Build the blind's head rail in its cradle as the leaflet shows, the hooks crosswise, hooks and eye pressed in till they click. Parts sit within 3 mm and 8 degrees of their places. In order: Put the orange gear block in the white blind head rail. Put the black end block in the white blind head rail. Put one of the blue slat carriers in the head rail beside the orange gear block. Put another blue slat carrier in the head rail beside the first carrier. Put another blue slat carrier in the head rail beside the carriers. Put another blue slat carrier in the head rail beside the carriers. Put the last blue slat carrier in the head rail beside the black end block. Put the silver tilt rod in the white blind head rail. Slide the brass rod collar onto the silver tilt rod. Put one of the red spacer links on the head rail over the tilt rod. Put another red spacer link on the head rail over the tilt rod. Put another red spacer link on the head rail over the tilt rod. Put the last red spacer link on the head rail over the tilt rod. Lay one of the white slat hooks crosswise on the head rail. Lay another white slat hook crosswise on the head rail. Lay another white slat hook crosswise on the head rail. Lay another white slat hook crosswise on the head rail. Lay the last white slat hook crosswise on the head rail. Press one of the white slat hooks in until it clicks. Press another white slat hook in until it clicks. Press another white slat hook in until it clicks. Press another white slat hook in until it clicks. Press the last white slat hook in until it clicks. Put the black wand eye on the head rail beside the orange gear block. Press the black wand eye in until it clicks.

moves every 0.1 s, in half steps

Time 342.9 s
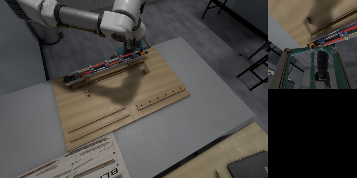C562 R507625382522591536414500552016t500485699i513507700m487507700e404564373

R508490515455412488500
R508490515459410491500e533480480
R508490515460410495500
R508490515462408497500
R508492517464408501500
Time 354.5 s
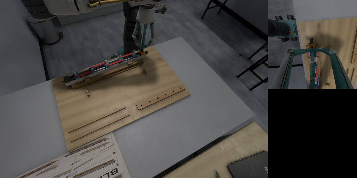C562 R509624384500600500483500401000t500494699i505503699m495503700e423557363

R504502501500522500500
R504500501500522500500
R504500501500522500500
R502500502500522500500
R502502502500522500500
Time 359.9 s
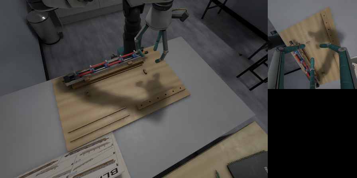C562 R515606352500600500452500412063t500462699i533519699m468519699e429550362

done
